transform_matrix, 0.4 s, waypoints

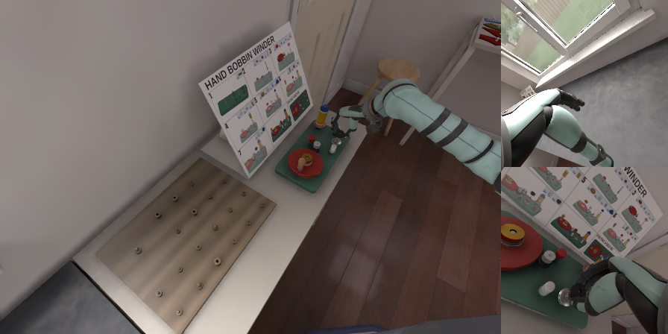R 70 -657 78, 0 1 -100, 57 -82 -1, 18, tips 12 24 104, 20 55 105, 5 54 104. L 537 159 319, 0 0 -100, -100 0 0, 81, tips 13 10 103, 18 -89 104, 3 -90 105. Base. Camera 402 -136 612, -7 -60 -79, -100 8 3
right matrix: 0.822 0.570 -0.002 0.070 0.570 -0.821 0.007 -0.657 0.002 -0.007 -1.000 0.078; gripper: 0.018; thumb: 0.012 0.024 0.104; index: 0.020 0.055 0.105; middle: 0.005 0.054 0.104
left matrix: 0.001 -1.000 -0.002 0.537 -1.000 -0.001 0.002 0.159 -0.002 0.002 -1.000 0.319; gripper: 0.081; thumb: 0.013 0.010 0.103; index: 0.018 -0.089 0.104; middle: 0.003 -0.090 0.105
base: 0.000 0.000 0.000

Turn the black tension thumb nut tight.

right matrix: 0.971 -0.241 -0.003 0.072 -0.241 -0.971 0.002 -0.657 -0.003 -0.001 -1.000 0.078; gripper: 0.003; thumb: 0.016 0.038 0.100; index: 0.018 0.048 0.103; middle: 0.005 0.051 0.103
left matrix: 0.001 -1.000 -0.003 0.537 -1.000 -0.001 0.001 0.159 -0.001 0.003 -1.000 0.319
